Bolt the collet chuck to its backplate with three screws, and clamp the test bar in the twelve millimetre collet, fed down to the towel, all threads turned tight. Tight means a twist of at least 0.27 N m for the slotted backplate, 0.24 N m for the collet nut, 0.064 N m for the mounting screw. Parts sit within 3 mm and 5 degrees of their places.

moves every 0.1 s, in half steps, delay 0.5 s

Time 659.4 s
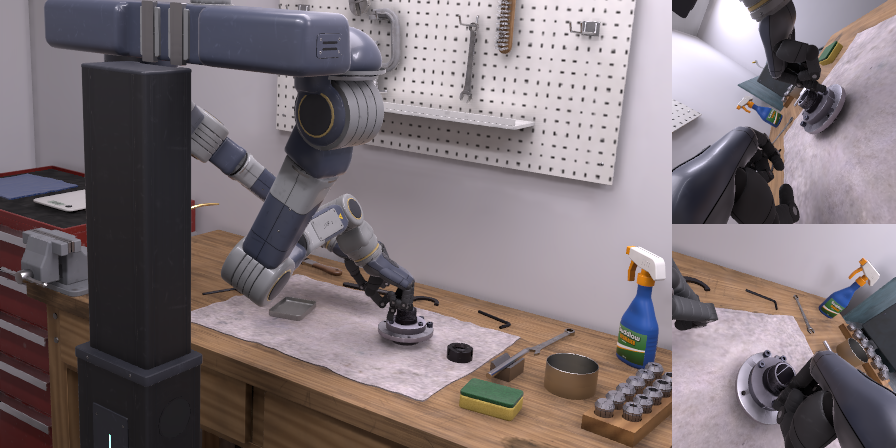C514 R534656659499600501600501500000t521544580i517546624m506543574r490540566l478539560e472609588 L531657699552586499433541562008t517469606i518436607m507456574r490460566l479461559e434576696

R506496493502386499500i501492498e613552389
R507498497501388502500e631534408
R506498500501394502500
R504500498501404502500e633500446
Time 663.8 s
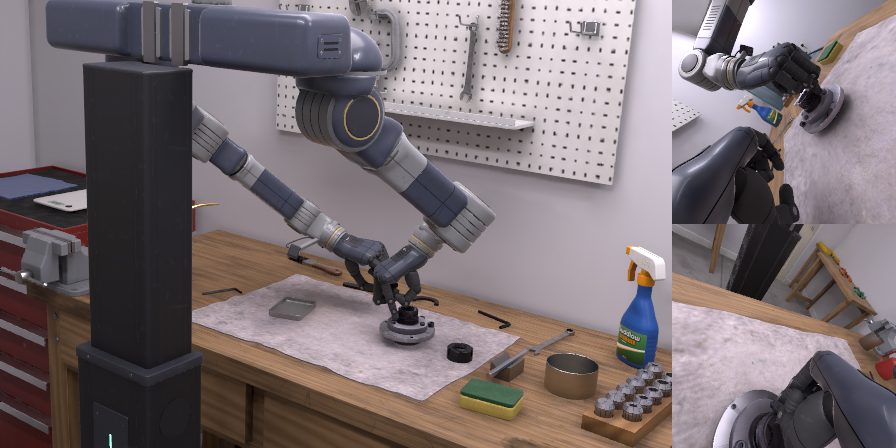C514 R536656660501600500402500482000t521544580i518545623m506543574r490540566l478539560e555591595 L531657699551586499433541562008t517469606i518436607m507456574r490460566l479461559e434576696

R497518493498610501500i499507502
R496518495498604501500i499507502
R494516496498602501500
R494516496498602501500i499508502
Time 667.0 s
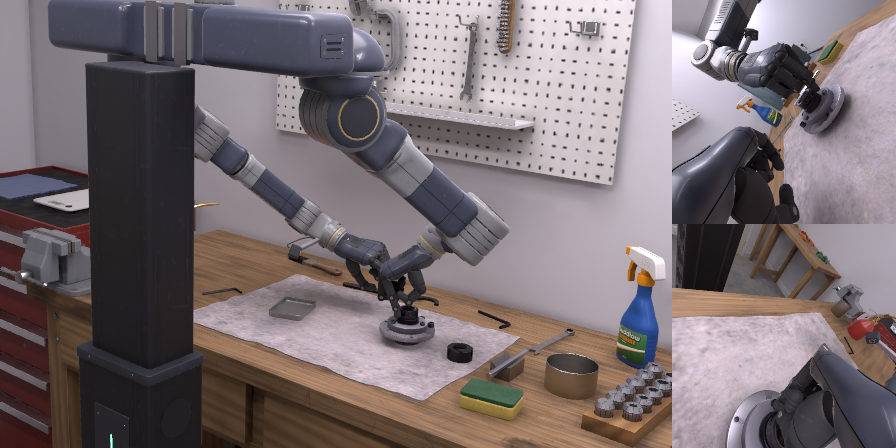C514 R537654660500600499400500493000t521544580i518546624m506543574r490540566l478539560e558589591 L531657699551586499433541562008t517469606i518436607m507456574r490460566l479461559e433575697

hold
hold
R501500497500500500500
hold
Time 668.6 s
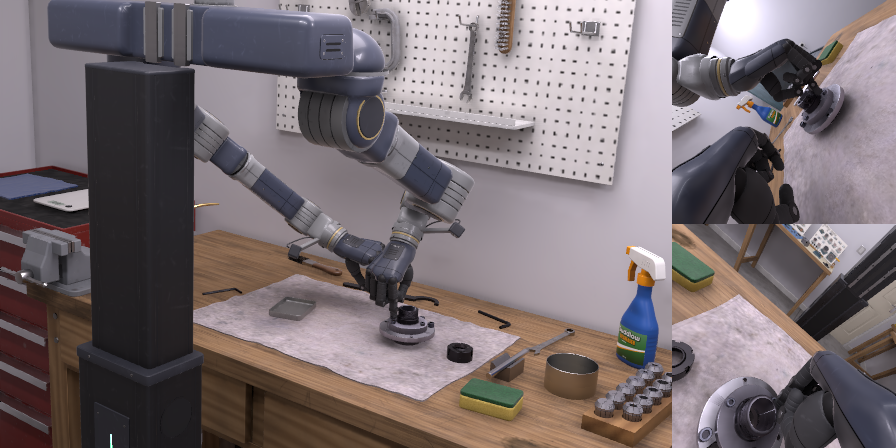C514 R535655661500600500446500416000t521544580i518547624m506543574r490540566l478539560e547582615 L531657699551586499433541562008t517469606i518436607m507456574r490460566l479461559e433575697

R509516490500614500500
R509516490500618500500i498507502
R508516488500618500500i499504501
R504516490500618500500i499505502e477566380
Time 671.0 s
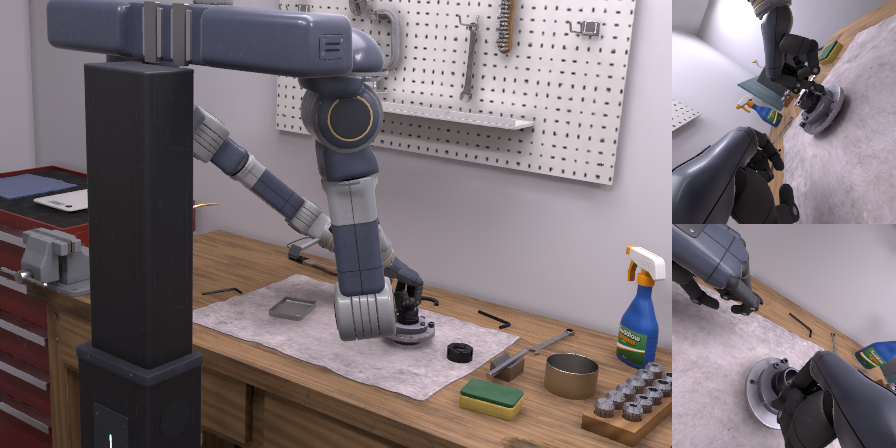C514 R536655658500600500581500558000t521544580i517549625m506543574r490540566l478539560e516618565 L532657699551586499433541562008t517469606i518436607m507456574r490460566l479461559e434576696

R506502498500408500500e610488494
R504502498500396500500
R502500499500388500500
R502498499500384500500
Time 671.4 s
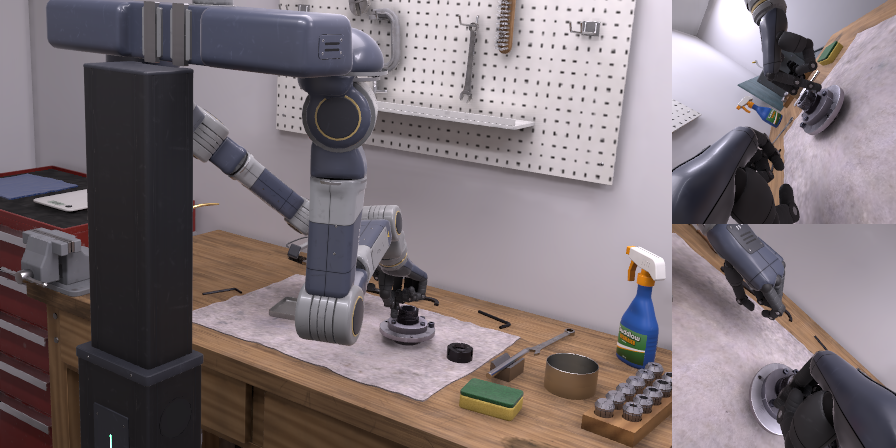C514 R536654658499600500539501592000t521544580i517549625m506543574r490540566l478539560e504619562 L531657699551586499433541562008t517469606i518436607m507456574r490460566l479461559e433575697

R501496502501384502500
R502496506501384502500
R499498507500384500500
R496496506500384500500
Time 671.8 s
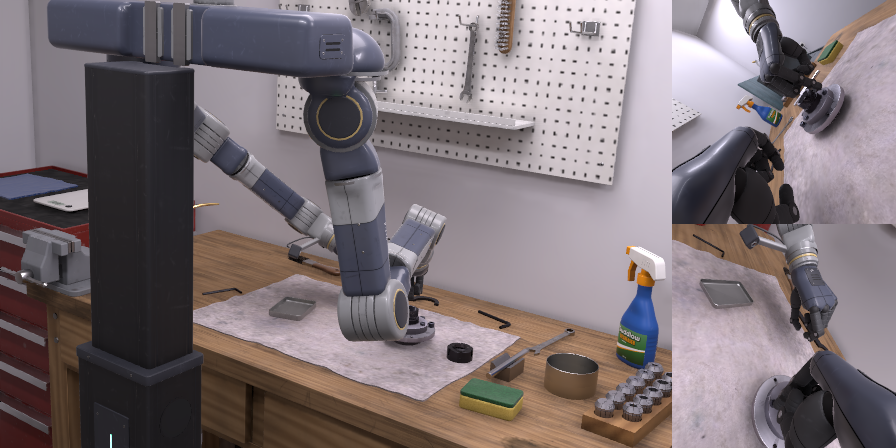C514 R537654658500600499478501597000t521544580i517548624m506543574r490540566l478539560e523616561 L532657699551586499433541562008t517469606i518436607m507456574r490460566l479461559e434576697

R495496504500384500500e517424627
R493498505500384500500
R493498505500384500500
R490498502500386500500
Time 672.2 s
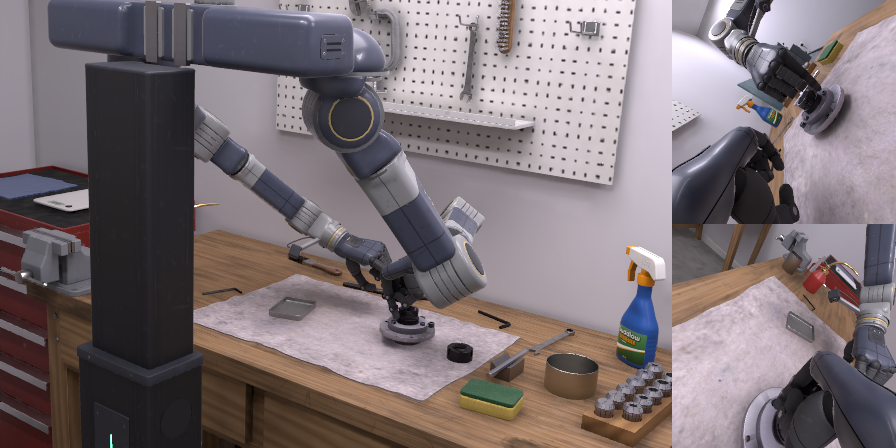C514 R537654659500600499411501545000t521544580i517548624m506543574r490540566l478539560e550602575 L532657699551586499433541562008t517469606i518436607m507456574r490460566l479461559e433575697

R494496500500420500500
R497498499500466500500
hold
hold
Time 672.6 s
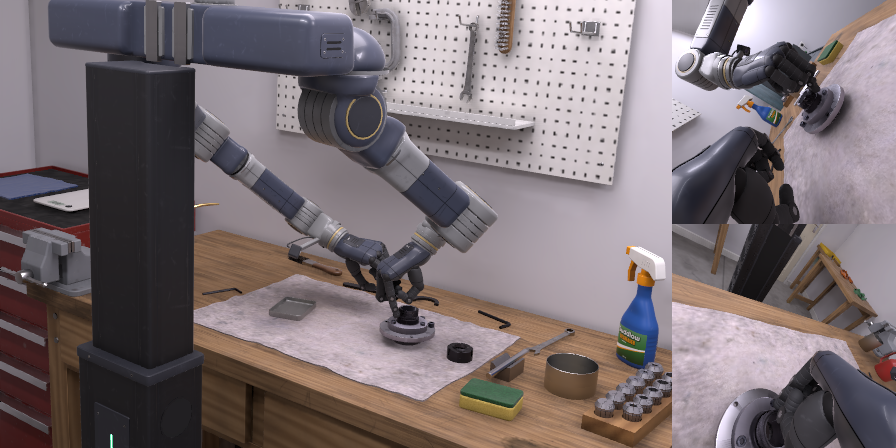C514 R537654661501600500409501459000t521544580i517548624m506543574r490540566l478539560e554587601 L531657699551586499433541562008t517469606i518436607m507456574r490460566l479461559e433575697

R502506495
R501512497
R499512498
R498508496i500498500
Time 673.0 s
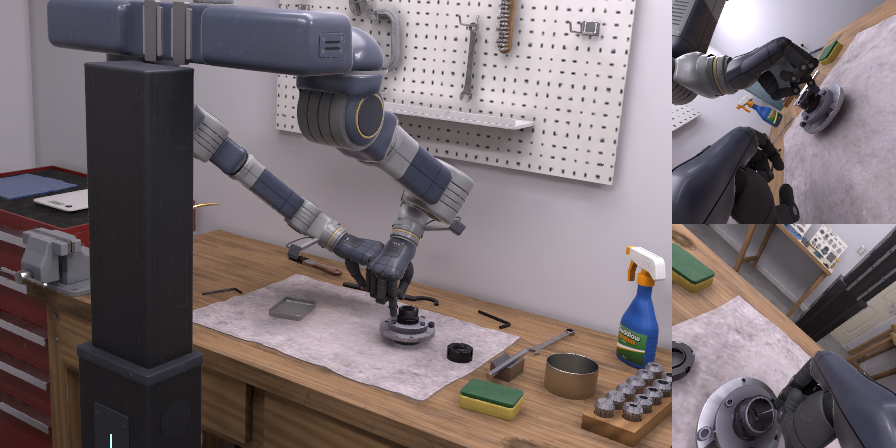C514 R535654661500600500447500416000t521544580i517548624m506543574r490540566l478539560e548582614 L531657699551586499433541562008t517469606i518436607m507456574r490460566l479461559e433575697

R500512494
R501516491500508500500i500501500e503502497
R503516490500550500500i500502501e521512472
R507516491500594500500i499505502
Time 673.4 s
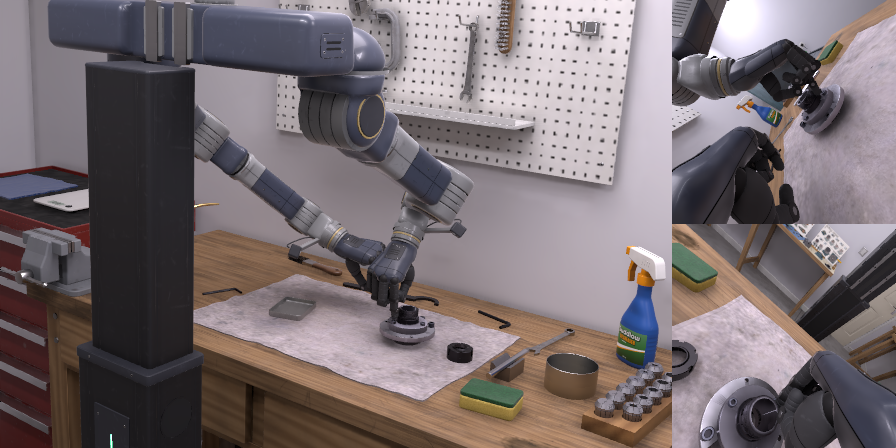C514 R536655661500600500447500415000t521544580i517548624m506543574r490540566l478539560e547582614 L531657699551586499433541562008t517469606i518436607m507456574r490460566l479461559e433575697

R509516490500612500500i499506502
R510516487500616500500i499507503
R507516486500618500500e509560380
R502512488500618500500i498509503
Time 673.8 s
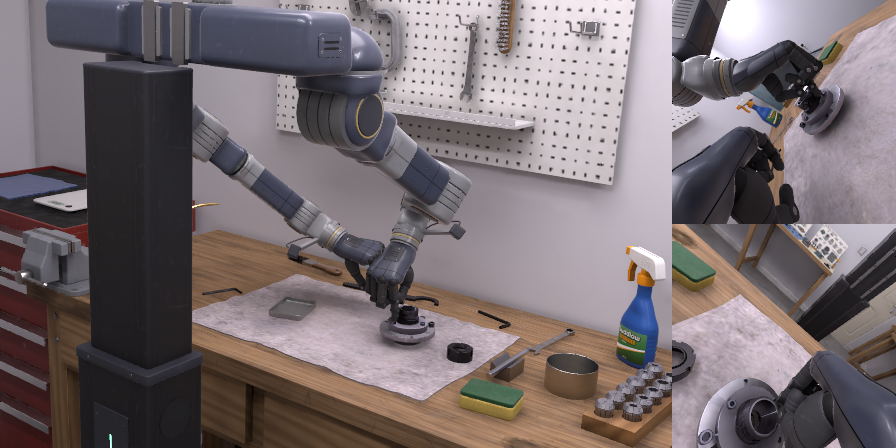C514 R535656660500600500445500417000t521544580i518544623m506543574r490540566l478539560e547582614 L531657699552586499433541562008t517469606i518436607m507456574r490460566l479461559e434576696

R497506493501618502500i499507502
R493506494500618500500i499507502
R491506495500616500500i499507502
R490506497500614500500i498510503
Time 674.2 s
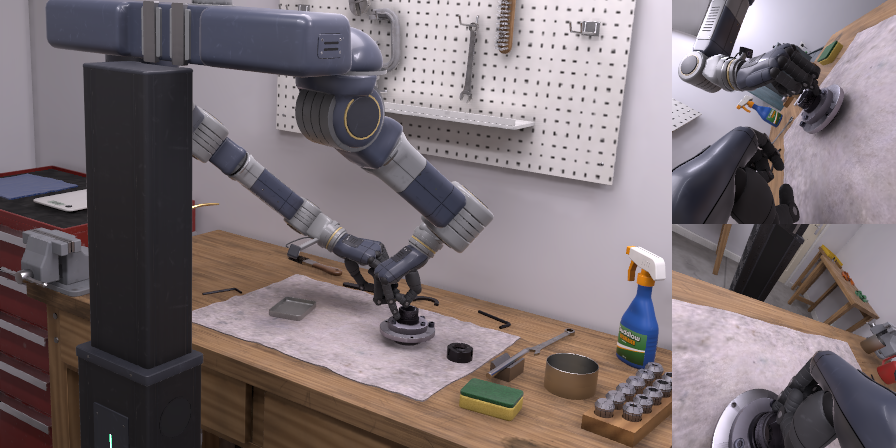C514 R537657660501600499401501490000t521544580i518542623m506543574r490540566l478539560e555594589 L531657699551586499433541562008t517469606i518436607m507456574r490460566l479461559e434576697

R493504499500610500500i498511503e368556457
R493504499502606499500e356544481
R492504501502602499500i498509503
R493504503500602500500
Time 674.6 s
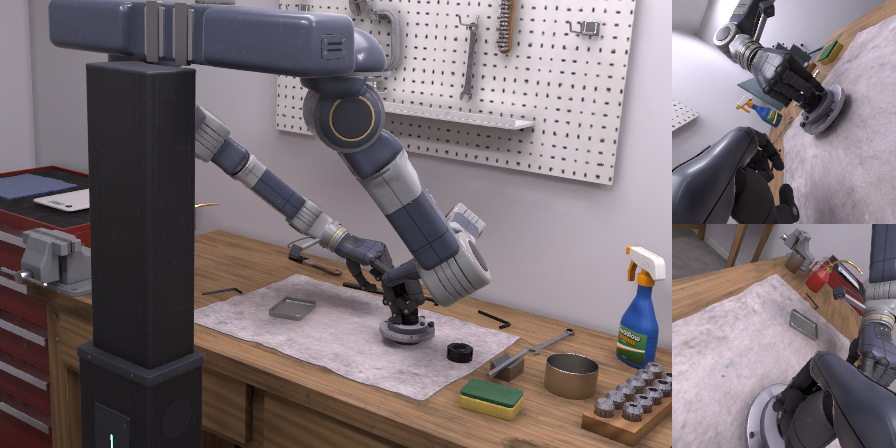C514 R538657658500600499422501563000t521544580i518544623m506543574r490540566l478539560e547605570 L532657699551586499433541562008t517469606i518436607m507456574r490460566l479461559e434576697

R494506500498602501500i498510503e374498534
R496506500499602498500i498513504
R498502501499592498500
R501484502501554497500
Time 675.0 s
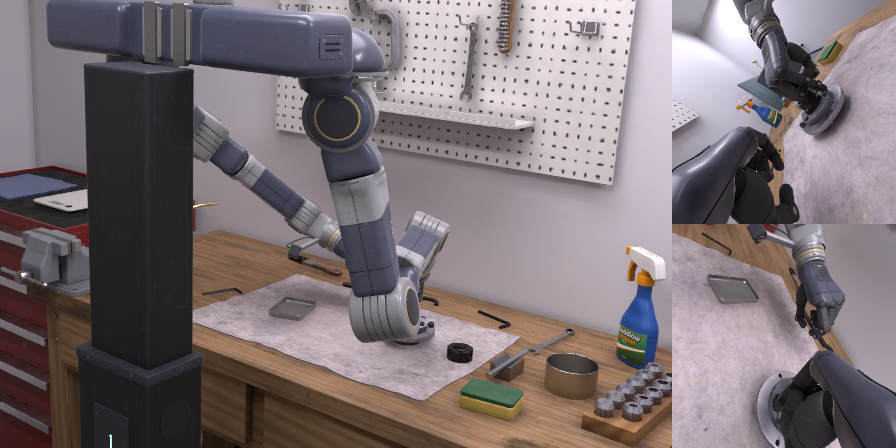C514 R537657657500600499494501600000t521544580i518544623m506543574r490540566l478539560e519617559 L531657699551586499433541562008t517469606i518436607m507456574r490460566l479461559e434576697

R504470500501520497500i498512503
R505462496i498509502
R502456495i500498499
R498448496i501494498
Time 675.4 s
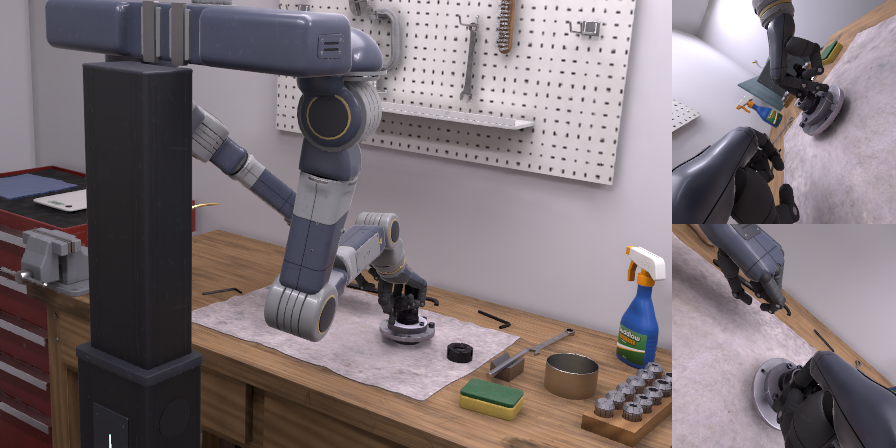C514 R535658658498600500565501576000t521544580i518544623m506543574r490540566l478539560e489617567 L531657699551586499433541562008t517469606i518436607m507456574r490460566l479461559e434576696

R498448496i501494498
R498470496i500498500
R499492498
hold
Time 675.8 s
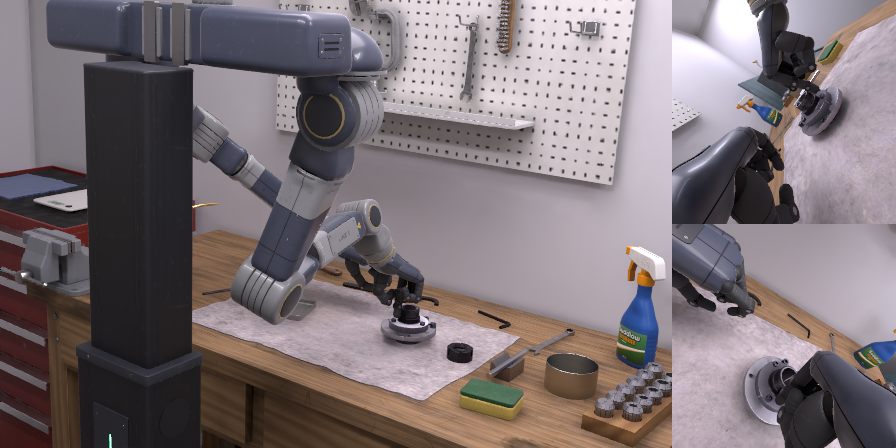C514 R536652658499600500581501558000t521544580i516555627m506543574r490540566l478539560e478614574 L531657700551586499433541562008t517469606i518436607m507456574r490460566l479461559e434576697

hold
hold
hold
R501502497502496499500e514506492
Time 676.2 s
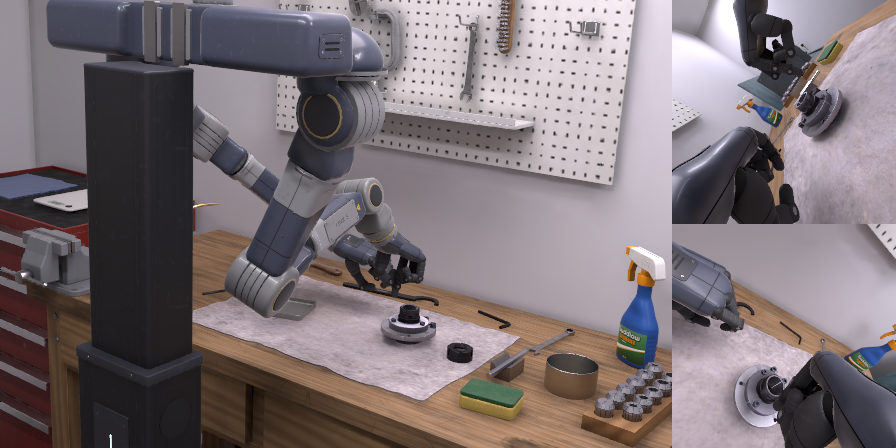C514 R536643658500600500581500558000t521544580i517546624m506543574r490540566l478539560e476613577 L531657699551586499433541562008t517469606i518436607m507456574r490460566l479461559e434575697

R504506498503492497500e526512483
R506508500503490497500e533514480
R508510499503488497500e540516475
R513510499505486496500e548516470
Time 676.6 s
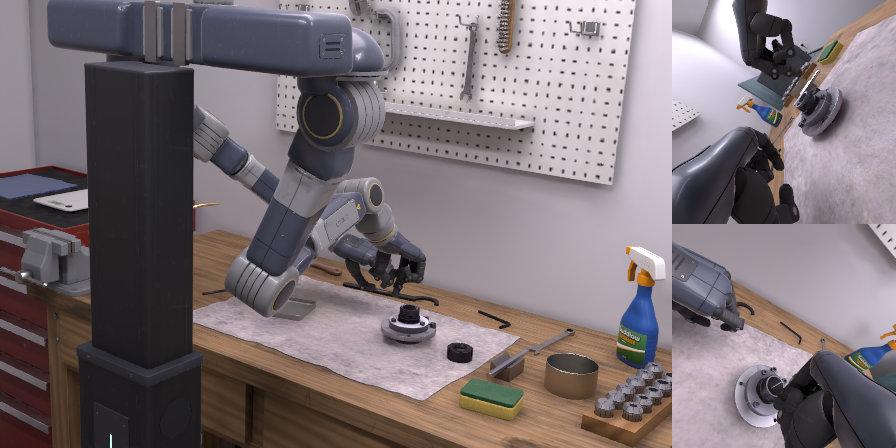C514 R536643658499600500581500558000t521544580i517548624m506543574r490540566l478539560e476613578 L531657699551586499433541562008t517469606i518436607m507456574r490460566l479461559e434576697

R513510499505482496500e558516463
R513510499505480496500e568512460
R514510498505478496500e574508459
R516508498505478496500e580504459
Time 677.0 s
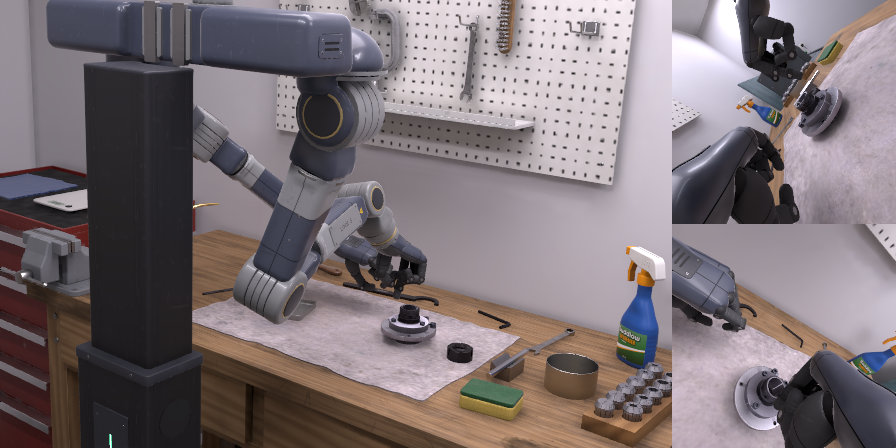C514 R537644658501600501579498562000t521544580i517548624m506543574r490540566l478539560e480615574 L531657699551586499433541562008t517469606i518436607m507456574r490460566l479461559e434576697

R517504495506478498500e587498460
R516498498506476498500e591492463
R519498494504478498500e592484465
R516494496504478498500e592476471
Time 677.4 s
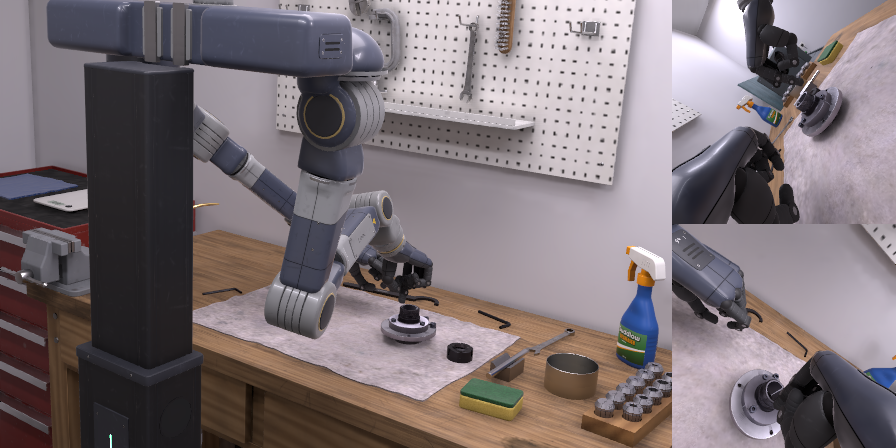C514 R540647659505600505568493573000t521544580i517548624m506543574r490540566l478539560e498619564 L531657699551586499433541562008t517469606i518436607m507456574r490460566l479461559e434575696

R516492496502480499500e590470476
R514488497502480499500e584466483
R514486498500482500500e577464488
R513486499500484500500e571462493
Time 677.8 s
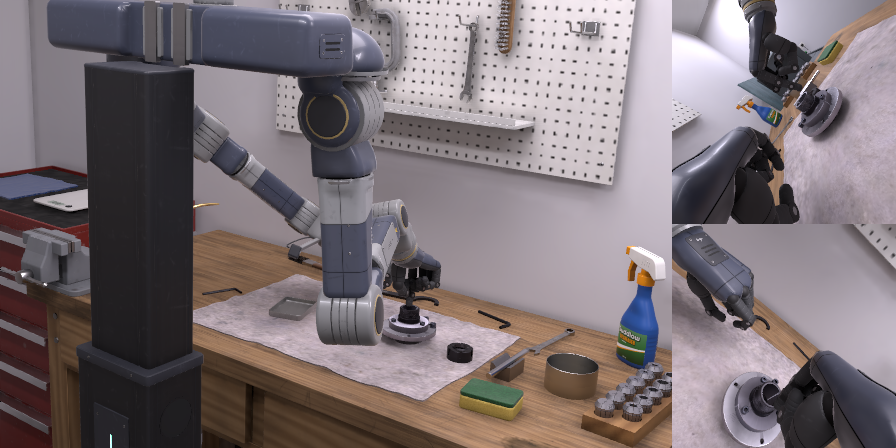C514 R544648659506599509556489582000t521544580i517548624m506543574r490540566l478539560e513618557 L531657699551586499433541562008t517469606i518436607m507456574r490460566l479461559e434576697

R512486497500488500500e561464495
R509486496500490500500e550468497
R506486498500492500500e539472499
R504490498500494500500e527478502
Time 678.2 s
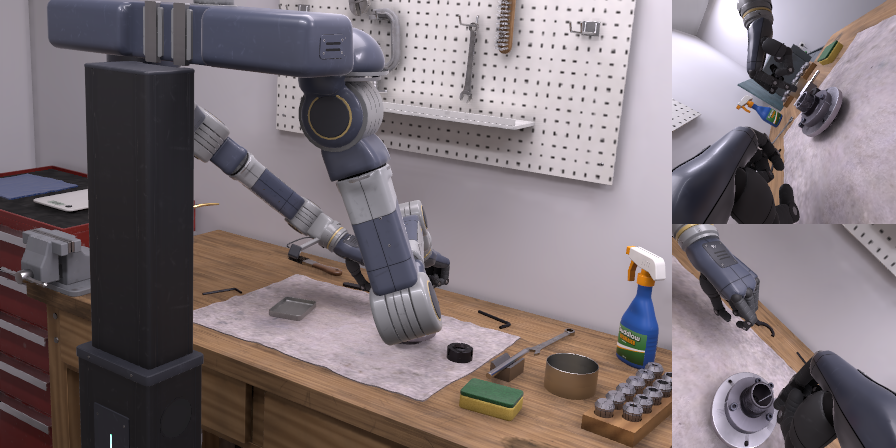C514 R547646659505599511542487590000t521544580i517548624m506543574r490540566l478539560e532612552 L531657699551586499433541562008t517469606i518436607m507456574r490460566l479461559e433576697

R502494499e518486501
R499498498500498500500e510494503
hold
hold
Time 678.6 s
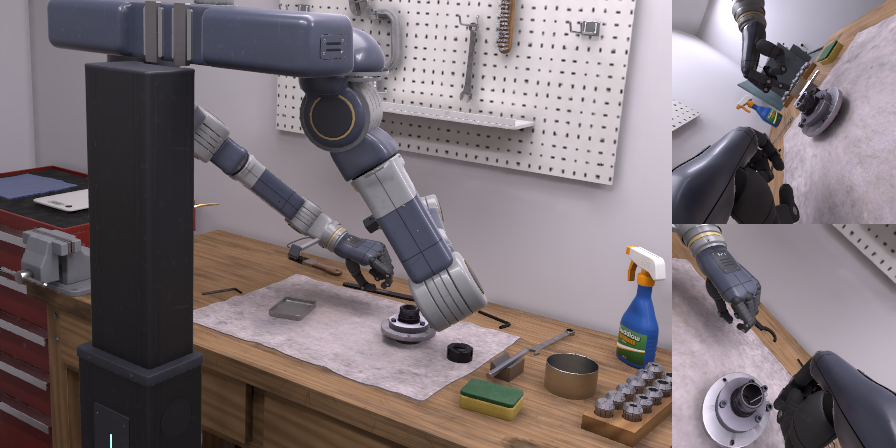C514 R550643659504599512532488594000t521544580i517548624m506543574r490540566l478539560e546604550 L532657699551586499433541562008t517469606i518436607m507456574r490460566l479461559e433576697

hold
hold
hold
R498498501
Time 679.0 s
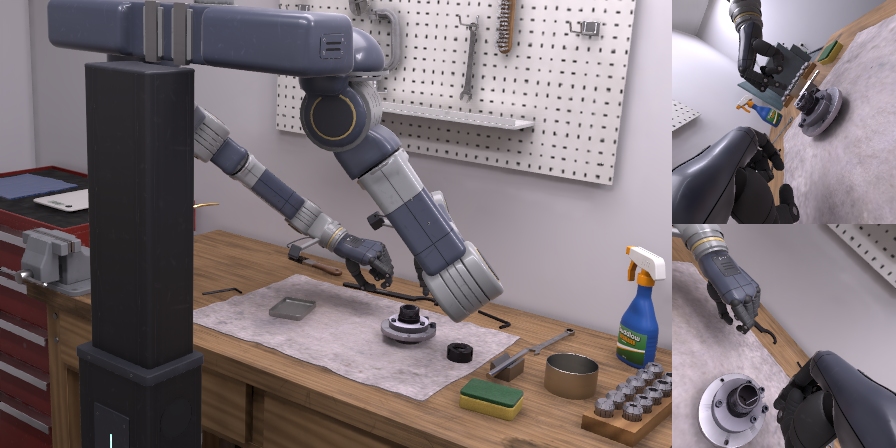C514 R551642659504599512530488595000t521544580i517548624m506543574r490540566l478539560e550601550 L531657699551586499433541562008t517469606i518436607m507456574r490460566l479461559e434576697

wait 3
Rt500500504i500504501
Rt499496522i498521504
Rt496476540i497541503
Rt495452537i499548498
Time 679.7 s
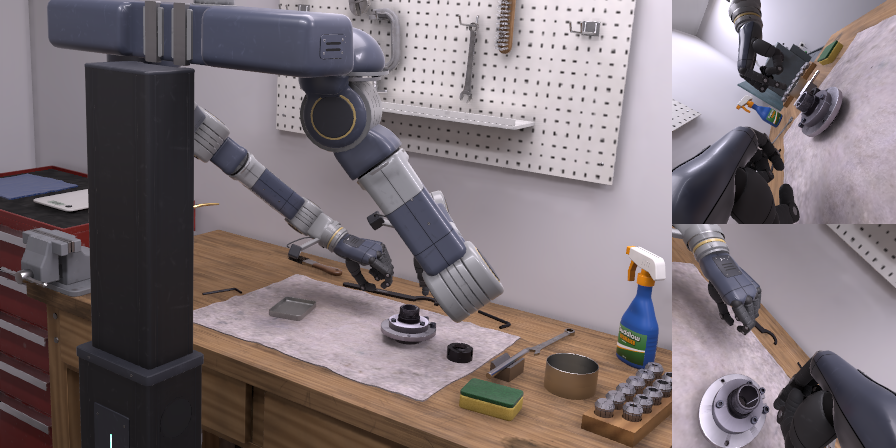C514 R551642659503599512529488595000t521544580i517548624m506543574r490540566l478539560e550601550 L531657699551586499433541562008t517469606i518436607m507456574r490460566l479461559e433576697

Rt495450519i500536495l501500500
Rt498470503
Rt499486498
hold
hold
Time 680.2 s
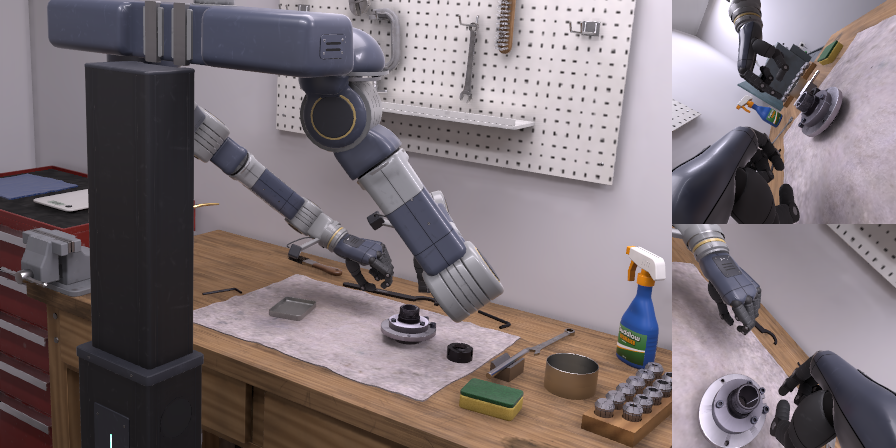C514 R551642659503599512529488595014t519531614i515579629m506543574r490540566l478539560e550601550 L531657699551586499433541562008t517469606i518436607m507456574r490460566l479461559e433576697

R497506499t500510501i500488502
R497512497t500516501i500482498
R497516497t500515498i500484495
R497514499t500511493i500487486
R499508498t501512485i501489486
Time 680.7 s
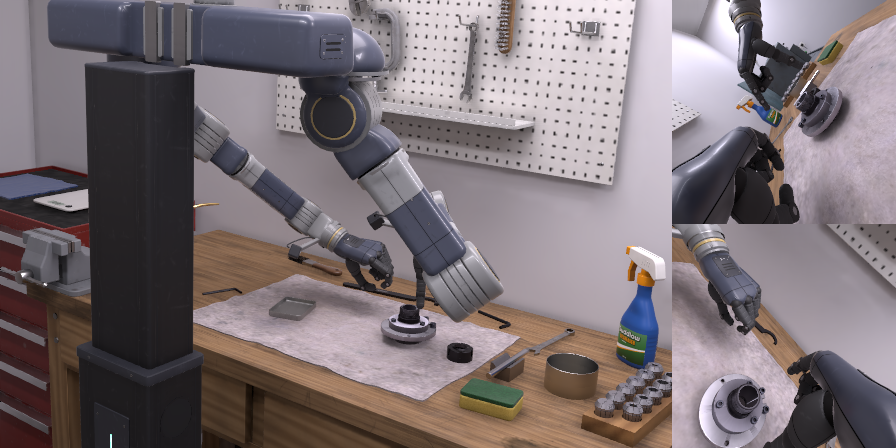C514 R551642659503599512529488595071t515488623i515606624m506543574r490540566l479539560e550601550 L531657699551586499433541562008t517469606i518436607m507456574r490460566l479461559e433576697

Rt501510486i501490490
Rt501511490i501490496
Rt501511496i501491499
Rt501509498i501492500
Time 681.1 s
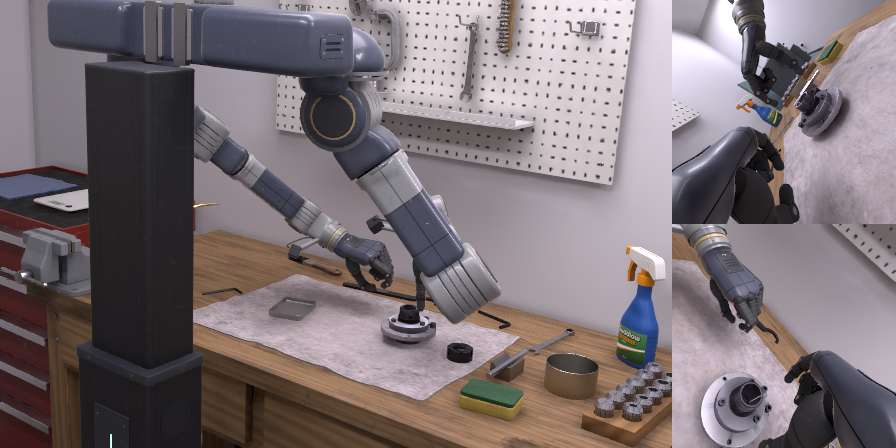C514 R551644659503599512529488595047t515503624i515587622m506543574r490540566l479539560e549601550 L531657699551586499433541562008t517469606i518436607m507456574r490460566l479461559e433576697

Rt501509499i501495500
Ri501495500e503504503 Le498506501
Ri500497500e506510504 Le495508504
R497496499t500499499i501494498m500500499r500501499l500500499e509516505 L497496499e494506507
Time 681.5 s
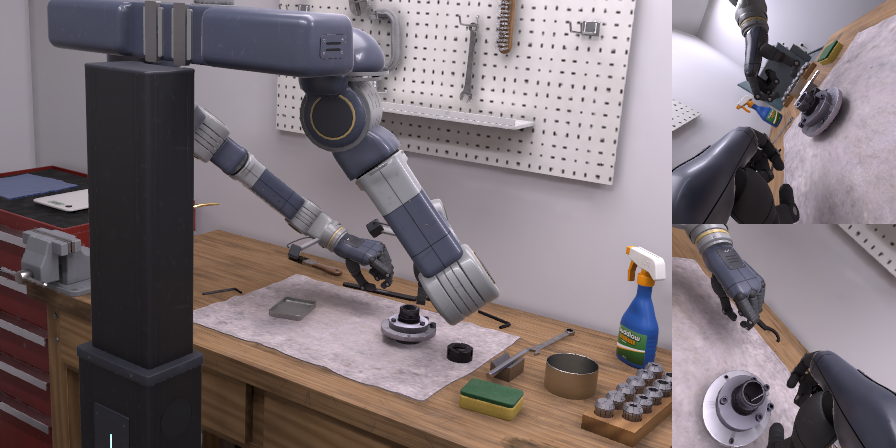C514 R551646659503599512529488595026t516517608i516573608m506543574r490540566l479539560e548602550 L531657699551586499433541562008t517469606i518436607m507456574r490460566l479461559e433576697

Rt500498500i500499500m500501500e510518504 Le493506509
Rt500501499i500497499e513522506 Le493508509
Rt500510497i501492496m500500498r500500498l500501498e514526507 Le492510512
Rt500501500i500500499m500499500r500500501l501500500e516528508 Le492510512
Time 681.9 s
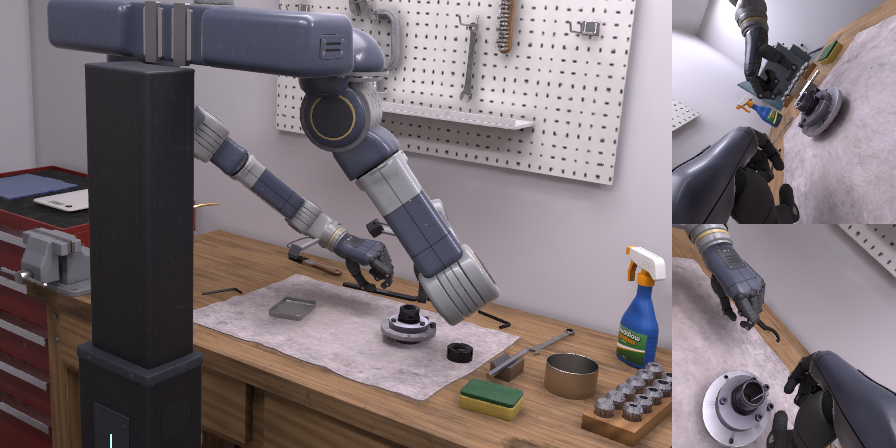C514 R551646659503599512529488595010t517529606i518565608m506543574r490540566l479539560e548602550 L531657699551586499433541562008t517469606i518436607m507456574r490460566l479461559e433576697

Rt500499501i499504501m500500501e516528508 Le492512512
Ri499506503l500500501e517526510 Le493512509
Rt500499501e517526510 Le493512509
Re517526510 Le495512509
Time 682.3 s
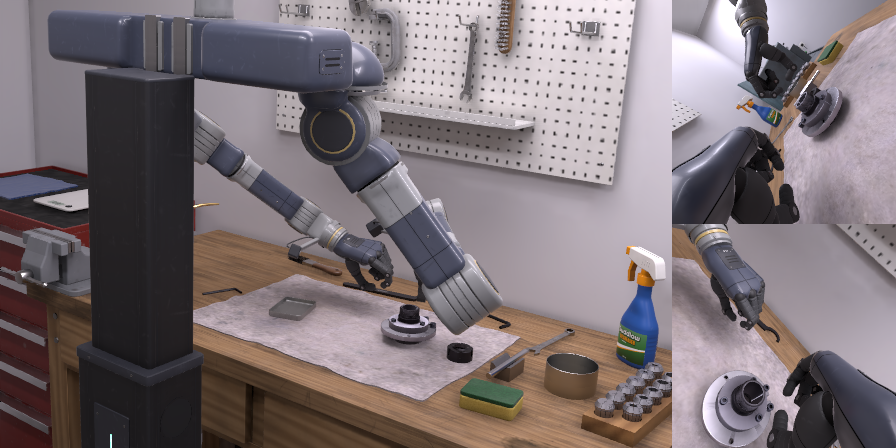C514 R551645659503599512529488595009t518529606i518562607m506544574r490541565l478539559e550606550 L531657699551586499433541562008t517469606i518436607m507456574r490460566l479461559e431577699

Re518524512 Le495512509
R499500498e517522510 Le496512506
Re515518509 Le498510505
Re510514509 L499500498e499508503
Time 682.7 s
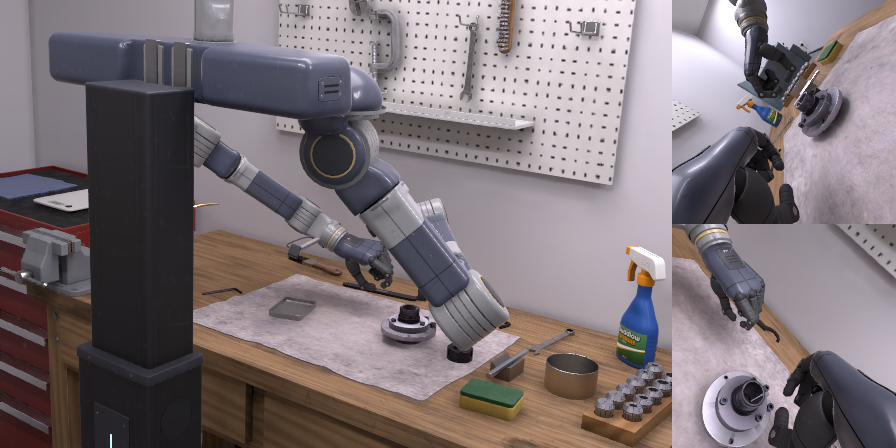C514 R551645659503599512529488595007t518531606i518562608m506544574r490541566l479539559e554614552 L531657699551586499433541562008t517469606i518436607m507456574r490460566l479461559e428580702

Re507510508 Le501508502
R497500499
hold
hold
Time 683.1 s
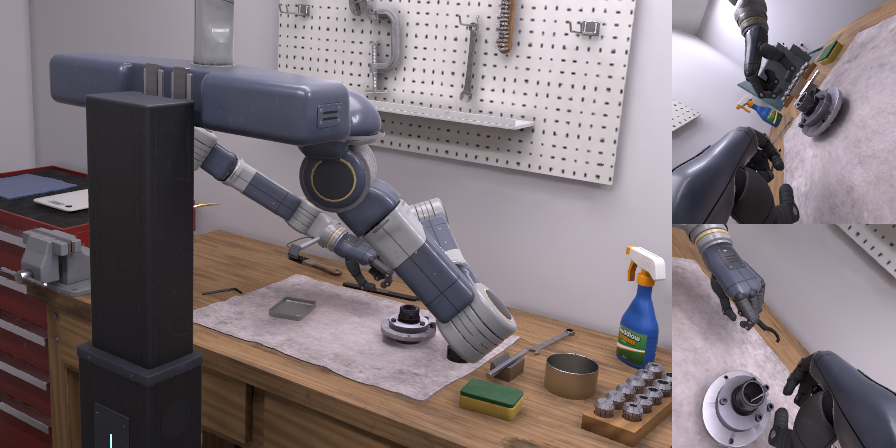C514 R551645659504599512529488595007t517531606i518563608m506544574r490541566l478539559e557618554 L531657699551586499433541562008t517469606i518436607m507456574r490460566l479461559e426582703

hold
hold
R499510498500502500500
R499522498
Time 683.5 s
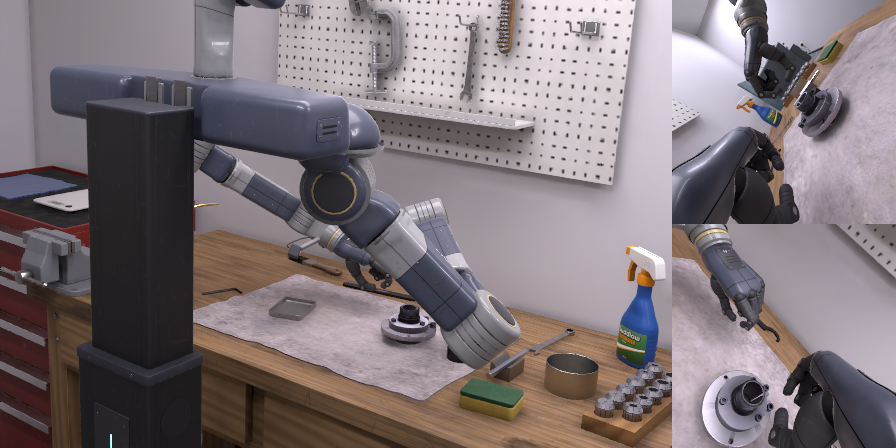C514 R551645659503599512529488595007t517531606i518563608m506544574r490541566l478539559e558620555 L531657699551586499433541562008t517469606i518436607m507456574r490460566l479461559e425583704

R499536498502504499500
R499544498
R499546498499504498500e485518495
R499542498
R499532498
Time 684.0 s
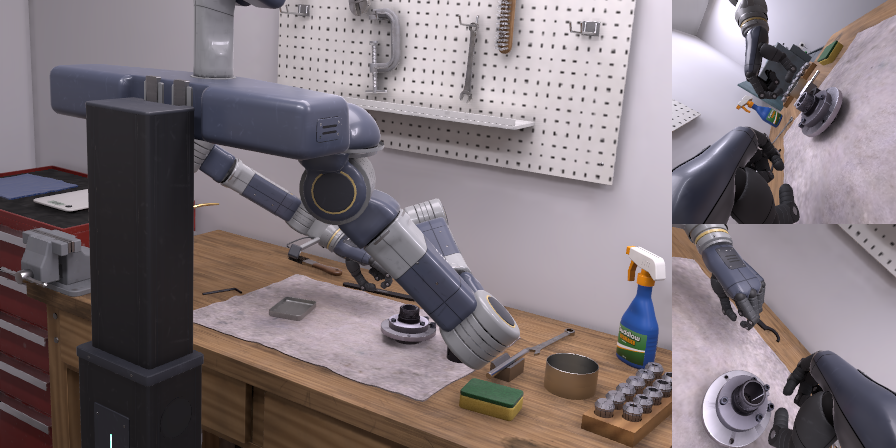C514 R551646659504599511530488595007t517531606i518563608m506544574r490541566l478539559e558621555 L531657699551586499433541562008t517469606i518436607m507456574r490460566l479461559e425583704

R499522498
R499516498
R499508498
hold
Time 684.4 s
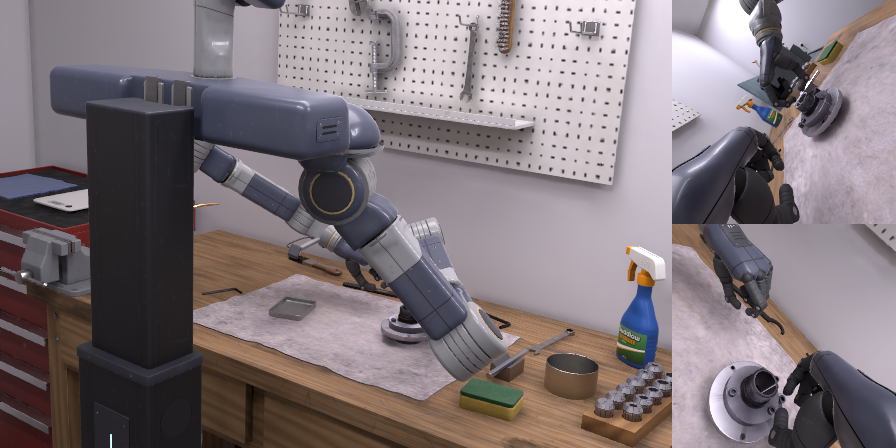C514 R551655659505599512532488594007t517531606i518563608m506544574r490541566l478539559e553625553 L531657699551586499433541562008t517469606i518436607m507456574r490460566l479461559e425583704

hold
Rt500503501i500496500
Rt500504501i500495500
Ri501495500
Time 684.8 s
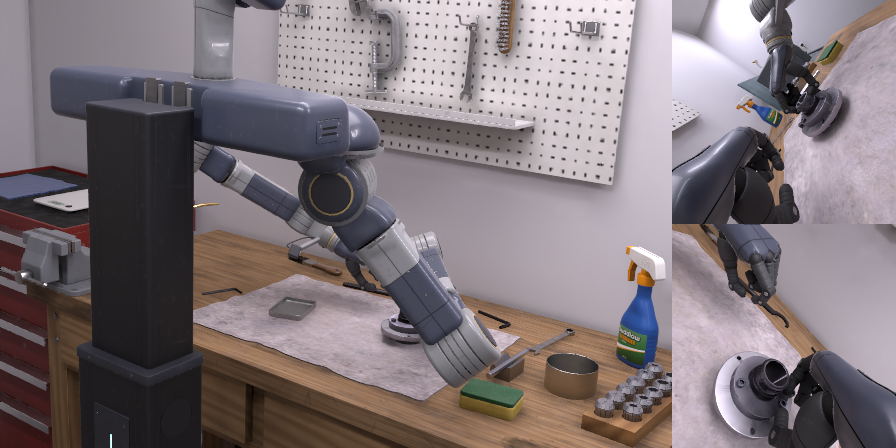C514 R551661659505599511533488594007t517531606i518563608m506544574r490541566l478539559e551627552 L531657699551586499433541562008t517469606i518436607m507456574r490460566l479461559e425583704

Rt500503501i501495500
Ri501495500
Rt500497500i500499499
Rt501505497i501492495m500500498r500500498l501500499
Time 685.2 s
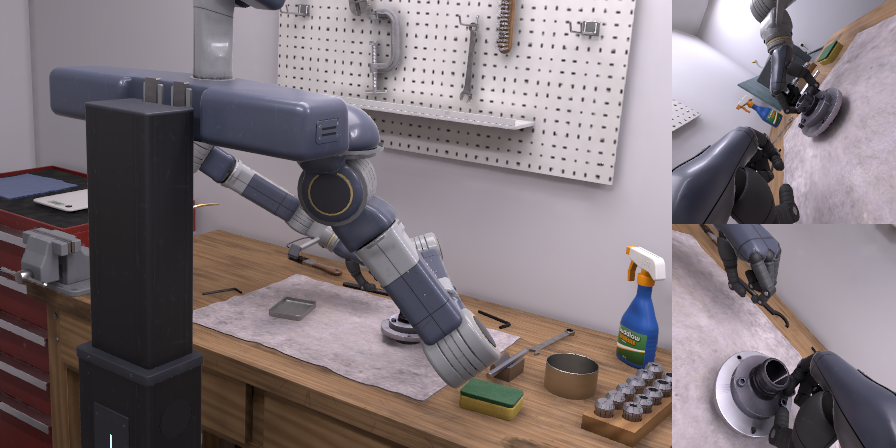C514 R551661659505599511533488594005t517532606i518561608m506544574r490541566l478539559e551627551 L531657699551586499433541562008t517469606i518436607m507456574r490460566l479461559e425583704

Rt502514492i503486490m500500497r500500497l501500497
R497502499t503519489i504482487m500500497r500500497
Rm500500497r500500497l501500497
R497502499501504502500t503520488i505480487m500500497r500500497
R497502499501516502500m500500497r500500497l500500498
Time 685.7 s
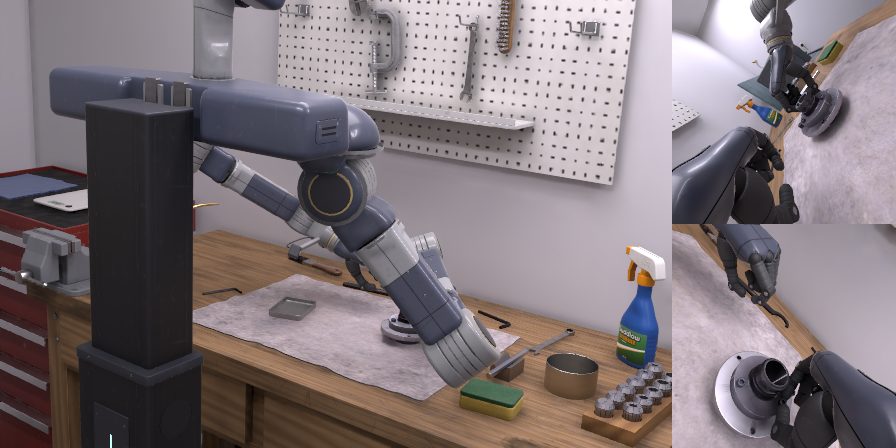C514 R551661659505599511533488594000t517535605i519556608m506544574r490541566l478539559e551627552 L531657699551586499433541562008t517469606i518436607m507456574r490460566l479461559e425583704

R497502499500530500500i505480486m500500497r500500497l500500498
R497504499499538498500
R497504499500540500500m500500497r500501497l500501498
R499504498500540500500e474522532
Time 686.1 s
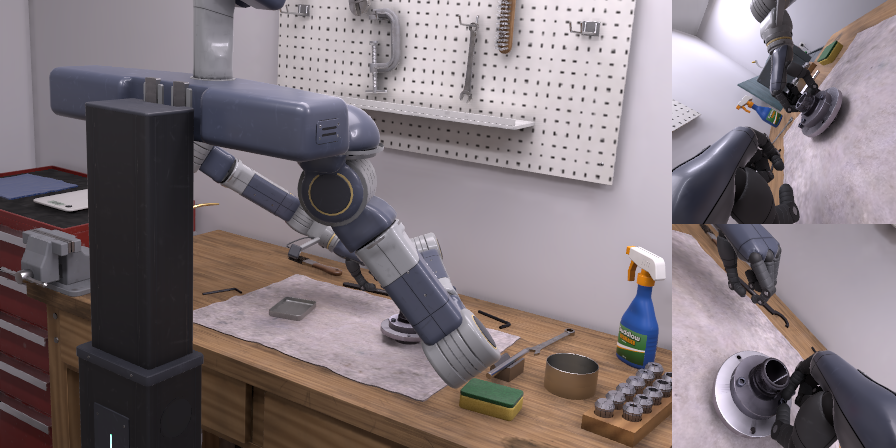C514 R551661659505599511533488594000t518536605i519556607m506544571r490540563l479539556e551627552 L531657699551586499433541562008t517469606i518436607m507456574r490460566l479461559e425583704

R499504498500538500500t505521486m500500497l500501498
R499504498500538500500m500501498r499501499
R497504499498540501500
R497504499498540501500
